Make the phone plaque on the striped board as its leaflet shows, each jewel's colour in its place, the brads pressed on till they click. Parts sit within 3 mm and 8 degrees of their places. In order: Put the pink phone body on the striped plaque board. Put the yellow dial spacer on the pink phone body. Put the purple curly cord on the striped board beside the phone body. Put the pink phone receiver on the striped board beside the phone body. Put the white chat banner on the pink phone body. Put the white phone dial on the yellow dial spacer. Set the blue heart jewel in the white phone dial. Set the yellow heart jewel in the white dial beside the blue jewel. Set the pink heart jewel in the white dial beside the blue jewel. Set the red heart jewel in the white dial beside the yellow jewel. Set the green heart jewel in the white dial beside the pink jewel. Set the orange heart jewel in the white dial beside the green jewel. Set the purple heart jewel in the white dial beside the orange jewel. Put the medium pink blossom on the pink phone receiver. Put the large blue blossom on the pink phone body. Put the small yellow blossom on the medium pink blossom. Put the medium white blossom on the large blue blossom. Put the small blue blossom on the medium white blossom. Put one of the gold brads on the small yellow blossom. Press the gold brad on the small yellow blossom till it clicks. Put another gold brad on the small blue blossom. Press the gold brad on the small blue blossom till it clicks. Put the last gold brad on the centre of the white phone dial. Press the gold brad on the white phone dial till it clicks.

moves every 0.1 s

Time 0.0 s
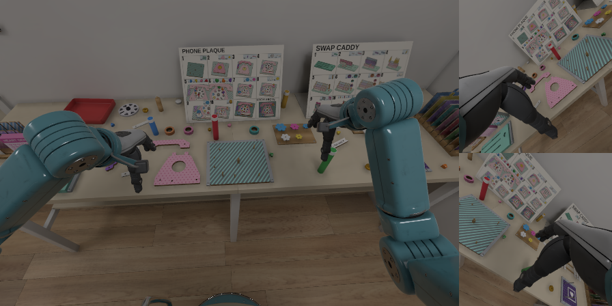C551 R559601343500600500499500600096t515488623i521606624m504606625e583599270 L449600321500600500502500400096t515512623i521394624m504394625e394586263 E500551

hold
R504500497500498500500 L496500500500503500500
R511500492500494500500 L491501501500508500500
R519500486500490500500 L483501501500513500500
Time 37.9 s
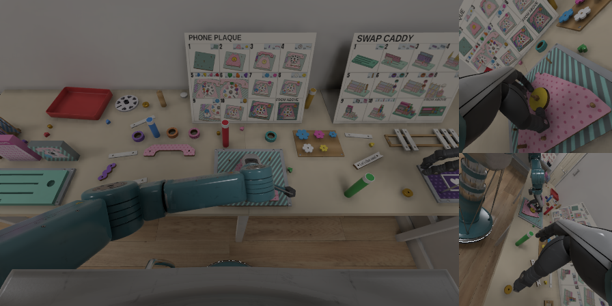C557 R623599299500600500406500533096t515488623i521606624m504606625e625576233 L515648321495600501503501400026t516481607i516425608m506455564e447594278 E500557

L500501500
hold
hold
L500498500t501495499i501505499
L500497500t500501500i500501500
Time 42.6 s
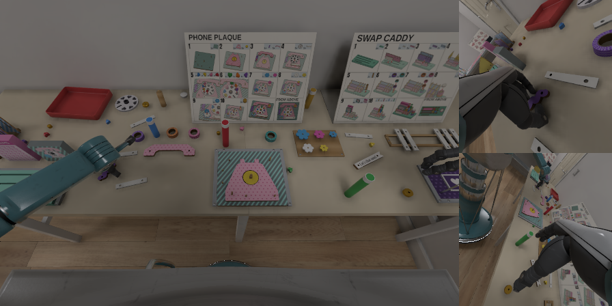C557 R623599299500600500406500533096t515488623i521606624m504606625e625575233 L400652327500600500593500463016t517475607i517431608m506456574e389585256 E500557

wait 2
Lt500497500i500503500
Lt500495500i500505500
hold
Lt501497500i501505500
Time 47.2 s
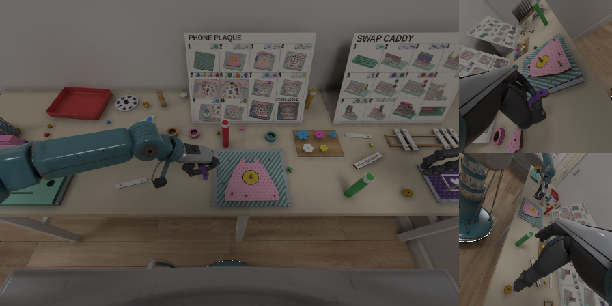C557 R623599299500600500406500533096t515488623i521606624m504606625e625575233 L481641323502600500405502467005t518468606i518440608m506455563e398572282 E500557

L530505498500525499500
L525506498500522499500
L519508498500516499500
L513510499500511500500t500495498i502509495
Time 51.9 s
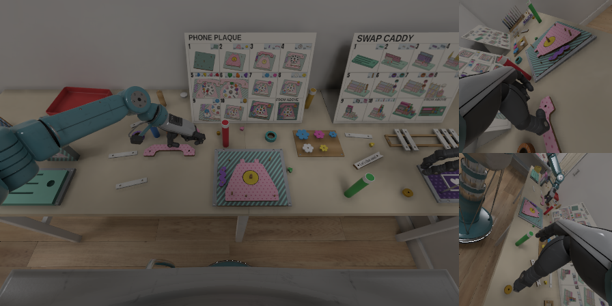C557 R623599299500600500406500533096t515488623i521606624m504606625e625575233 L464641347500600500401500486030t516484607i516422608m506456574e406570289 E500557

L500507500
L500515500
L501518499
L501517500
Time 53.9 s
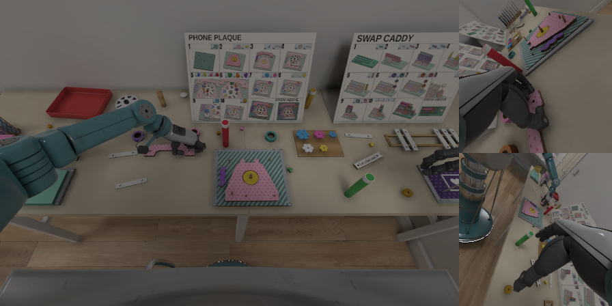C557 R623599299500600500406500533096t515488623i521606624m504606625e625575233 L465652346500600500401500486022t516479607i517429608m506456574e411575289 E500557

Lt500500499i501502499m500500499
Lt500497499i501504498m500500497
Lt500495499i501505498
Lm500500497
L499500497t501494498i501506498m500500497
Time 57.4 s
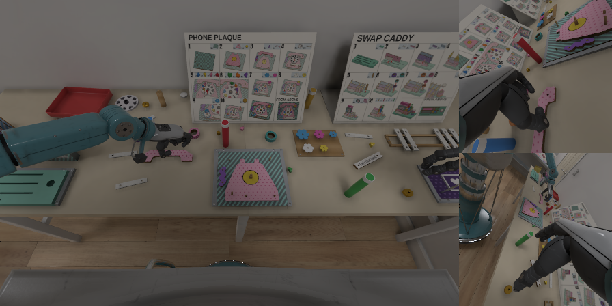C557 R623599299500600500406500533096t515488623i521606624m504606625e625575233 L456641343500600500424500435022t516480606i517429607m506457574e391566279 E500557

L487496504500468500500t500498500i500502500
L486496505500468500500i500498501m500500501
L486497504500468500500t501499500
L487498504500469500500
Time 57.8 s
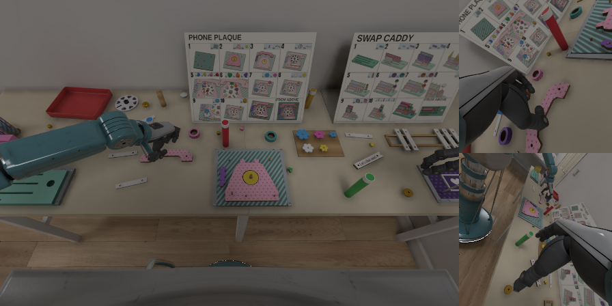C557 R623599299500600500406500533096t515488623i521606624m504606625e625575233 L450640344500600500462499408021t516478606i517428608m506457574e389571274 E500557

L488499504500472500500
L490500504501476500500
L492503502501482500500
L495504501500487500500
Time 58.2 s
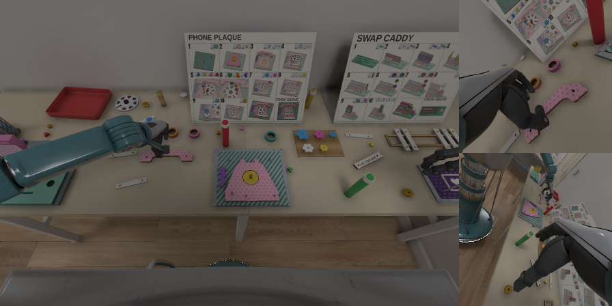C557 R623599299500600500406500533096t515488623i521606624m504606625e625575233 L445640345500600500496500400021t517478606i517428608m506457574e391575273 E500557

L497504501
L499501501500498501500
L500500500
hold
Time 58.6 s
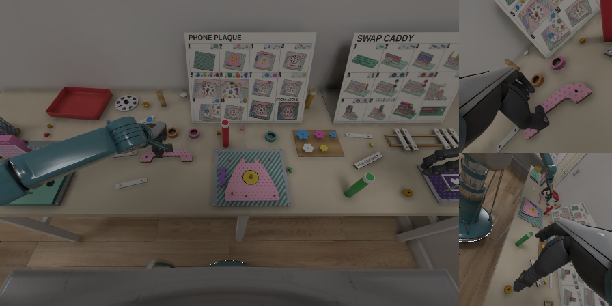C557 R623599299500600500406500533096t515488623i521606624m504606625e625575233 L445641346500600500503500400021t517478606i517428608m506457574e392576273 E500557

L500501500
L500508500
L500515499
L500518499e504504500
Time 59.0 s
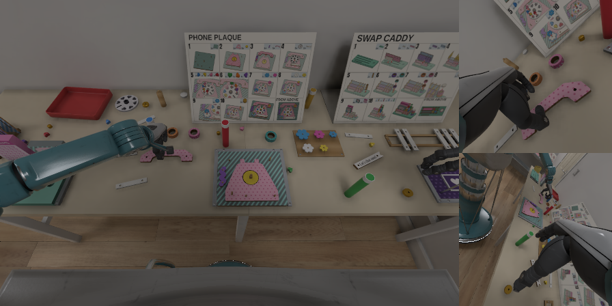C557 R623599299500600500406500533096t515488623i521606624m504606625e625575233 L445644346499600500502500400021t517478606i517428608m506457574e393578272 E500557

L500517500
L500514501
L500512500
L500509500
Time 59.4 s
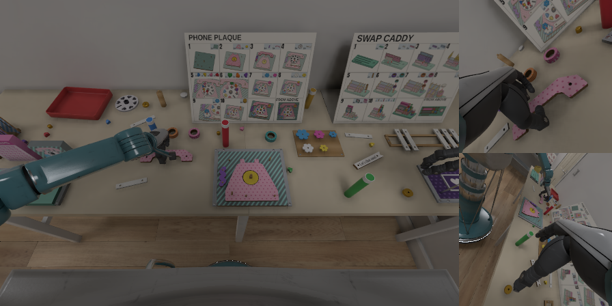C557 R623599299500600500406500533096t515488623i521606624m504606625e625575233 L445650346499600500502500400021t517478606i517428608m506457574e395579273 E500557

L500506499
L500503499
L500502500
hold
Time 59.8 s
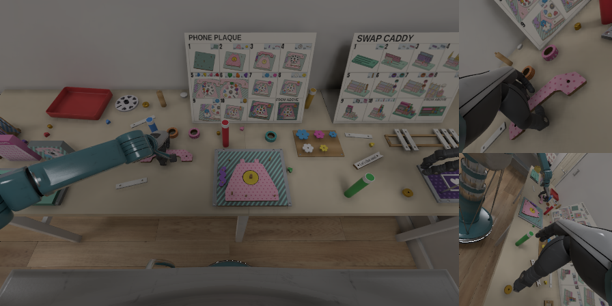C557 R623599299500600500406500533096t515488623i521606624m504606625e625575233 L445652346499600500502500400021t517478606i517428608m506457574e396580272 E500557

hold
Lt500498501i500503500
Lt500495501i500505500
Lt500496500i500505500
Lt500497500i500505500
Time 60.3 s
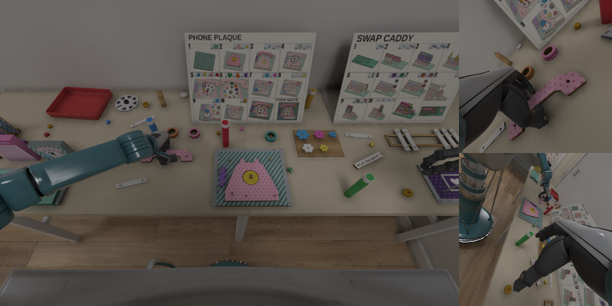C557 R623599299500600500406500533096t515488623i521606624m504606625e625575233 L445652346500600500502500400016t517475607i517432608m506457574e396580272 E500557

Li501505500
Lt501498500i501505500
Lt501498500i501505500
Lt500498500i500501500
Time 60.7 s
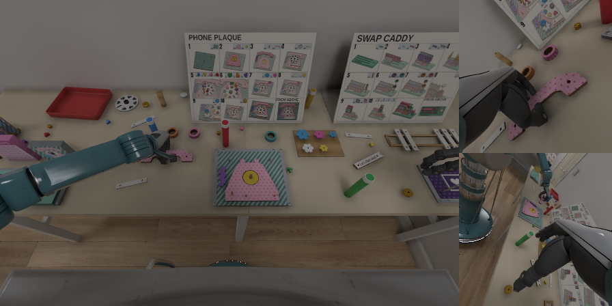C557 R623599299500600500406500533096t515488623i521606624m504606625e625575233 L445652346500600500502500400011t517473607i518437609m506457574e396580272 E500557

Lt500497499i501504498m500500499
Lt500493497i501508496m500500497
Lt501490495i502511494
Lm500500497
Lt501488495i502513494m500500497
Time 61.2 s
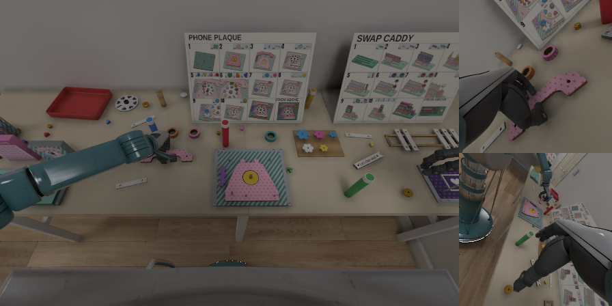C557 R623599299500600500406500533096t515488623i521606624m504606625e625575233 L445652346499600500502500400010t518472607i518437608m506457571e396580272 E500557

Lm500500497
Lm500500497
L500500500
L500495500m500500497
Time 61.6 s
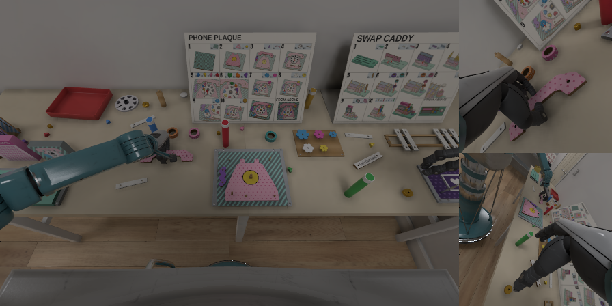C557 R623599299500600500406500533096t515488623i521606624m504606625e625575233 L445652345499600500502500400010t518472607i518437609m506456567e396580272 E500557

L500489500
L503478500m500500497
L508468500
L519460499
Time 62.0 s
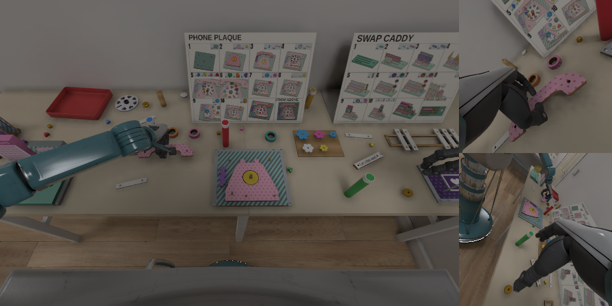C557 R623599299500600500406500533096t515488623i521606624m504606625e625575233 L447641346500600500503500400010t518472608i518437608m506456564e394578273 E500557

L531456498m500499498e507490517
L542457498
L548459498
L554464497499501500500
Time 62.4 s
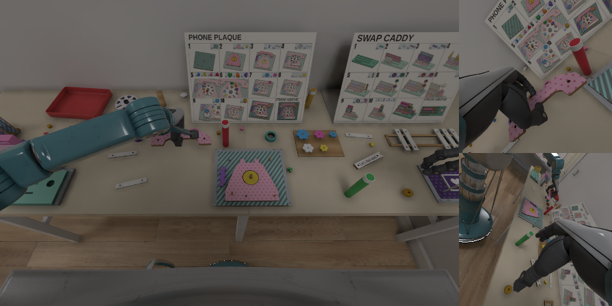C557 R623599299500600500406500533096t515488623i521606624m504606625e625575233 L465623345500600500502500400010t518472608i518437608m506455563e400575281 E500557

L557469497
L560476496500501500500e547497526
L562482496e552496523
L563494496500501500500e556500517
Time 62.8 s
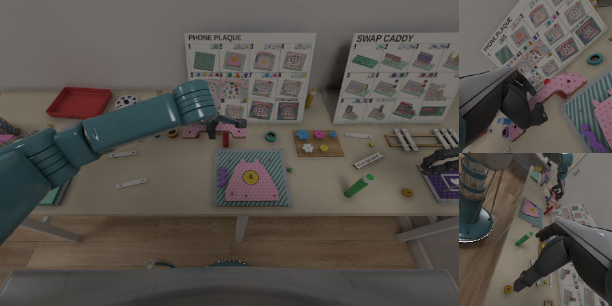C557 R623599299500600500406500533096t515488623i521606624m504606625e625575233 L491614343500600500501500400010t518472608i518437608m506455563e420575292 E500557

L562507496e557504510
L554526497500501500500e550509501
L543540498e542513493
L528548498e529515489
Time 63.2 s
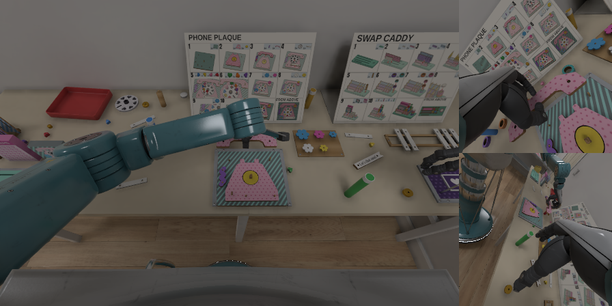C557 R623599299500600500406500533096t515488623i521606624m504606625e625575233 L513626342499600499500499400010t518472608i518437608m506455563e442578294 E500557

L516547498
L506540499
L501530500
L500517500
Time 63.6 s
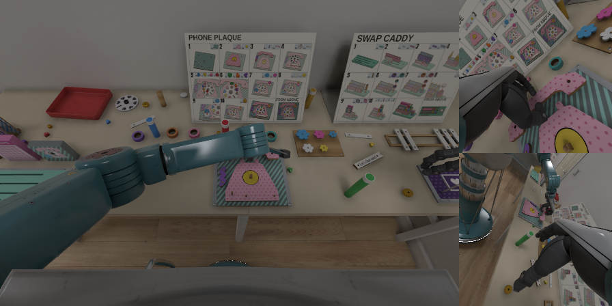C557 R623599299500600500406500533096t515488623i521606624m504606625e625575233 L516641342499600499500499400010t518472608i518437608m506455563e448583290 E500557

hold
hold
hold
L499501501499501499500
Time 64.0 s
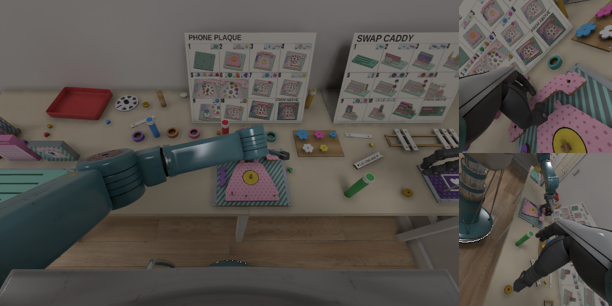C557 R623599299500600500406500533096t515488623i521606624m504606625e625575233 L516642342500600499500499400010t518472608i518437608m506455563e448583289 E500557

L499503501498503497500
L499504501498503497500
L499505501499501498500
L500505500
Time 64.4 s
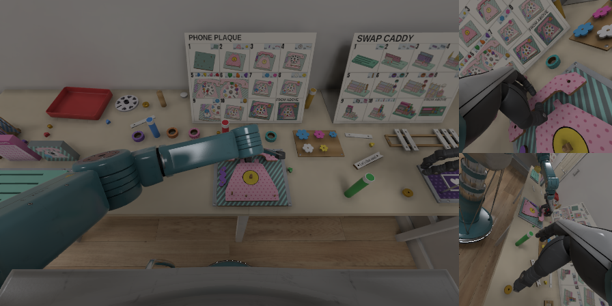C557 R623599299500600500406500533096t515488623i521606624m504606625e625576233 L515644342503600497497497400010t518472608i518437608m506455563e447584289 E500557

L500504500t499488493
L500504500
L500505500
L500506499
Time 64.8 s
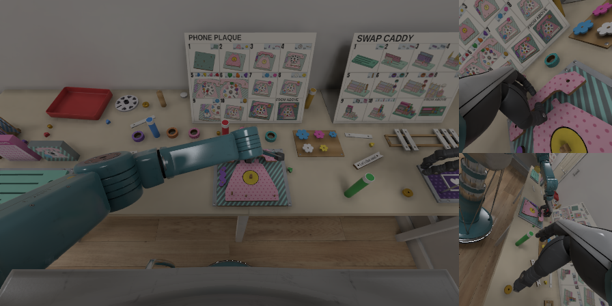C557 R623599299500600500406500533096t515488623i521606624m504606625e625576233 L515646342503600497497497400010t517471607i518437609m506455563e447585288 E500557

L500506500
L500505500
L500504500
L499504500
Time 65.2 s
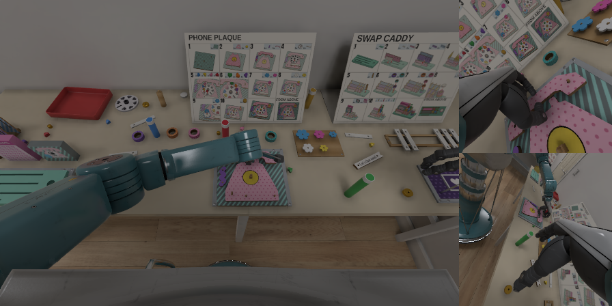C557 R623599299500600500406500533096t515488623i521606624m504606625e625575233 L515648342503600497497497400010t517471607i518437609m506455563e448585288 E500557

L500503500
L500503500
L500504500
L499504500
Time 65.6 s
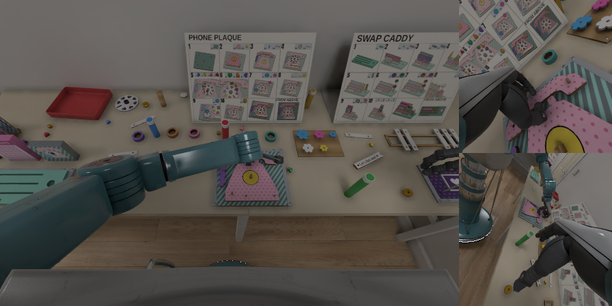C557 R623599299500600500406500533096t515488623i521606624m504606625e625576233 L515649342503600497497497400010t517471607i518437609m506455563e448586287 E500557

hold
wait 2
Rm500499500
Ri498500500m500485500
Ri496500500m500453485
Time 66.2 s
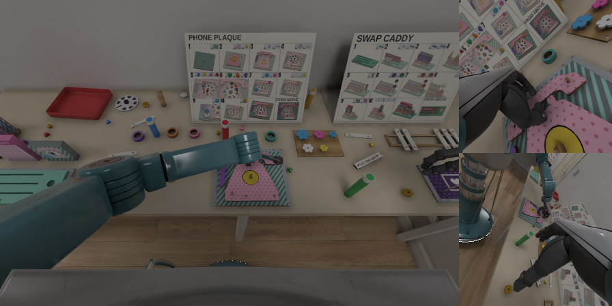C557 R623599299500600500406500533096t515488623i521606624m504603625e625575233 L515649342503600497497497400010t518471607i518437609m506455563e448586287 E500557

Ri495500500m501445465
Rm502458453
Ri498500500m502482464
hold
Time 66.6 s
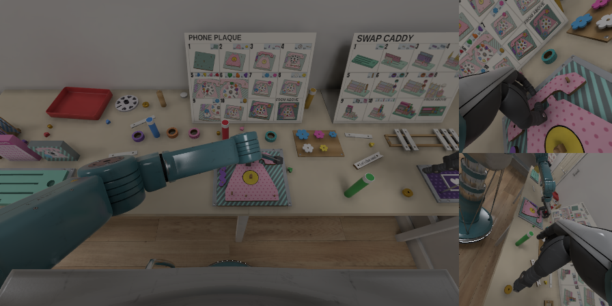C557 R623599299500600500406500533073t515488623i516604624m505546585e625575233 L515649342503600497497497400010t518471607i518437609m506455563e448586287 E500557

Rm501498494
Rm500499498
Lt499494498i501507497
Lt499500500i500501500
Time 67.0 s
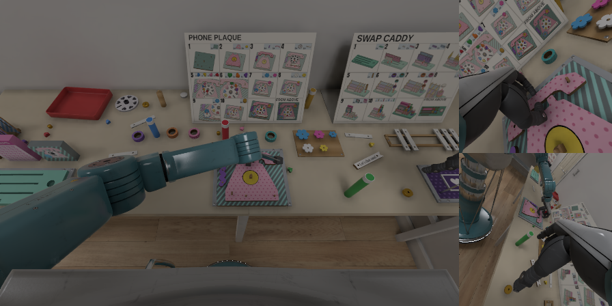C557 R623599299500600500406500533072t515488623i516605624m506543574e625575233 L515649342503600497497497400010t518471607i518437609m506455563e448586287 E500557

Lt500501500i500499500
Lt500502500i500498500
L500501500t500503501i500497500
Lt499504501i499497500
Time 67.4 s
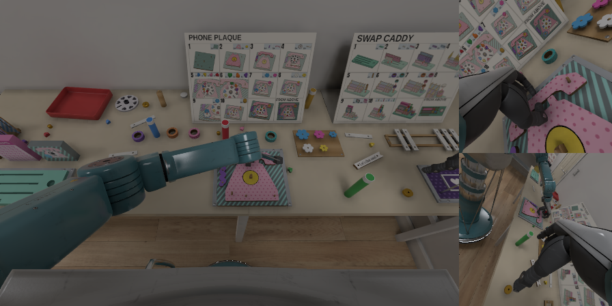C557 R623599299500600500406500533072t515488623i516605624m506543574e625575233 L515649342503600497497497400012t518472607i517435609m506455563e448586287 E500557

Lt499506500i499495499m500501504
Lm500502507
Lt499505500i500498499m500501509
Lt499504500
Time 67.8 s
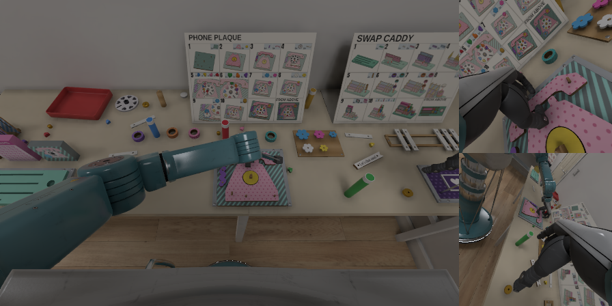C557 R623599299500600500406500533072t515488623i516605624m506543574e625575233 L515649342503600497497497400018t517477606i517430608m506457569e448586287 E500557

R500504502500501500500t500505501i500495501 L501498499m500499505
R499512505500503500500t500511501i500489501e502497496 L501493499
R499520511500506500500t500512501i500489501e502497496 L500483500t500500501e494493507
R499524518500509500500t500511499i499487495e499502501 L499472500t501496500
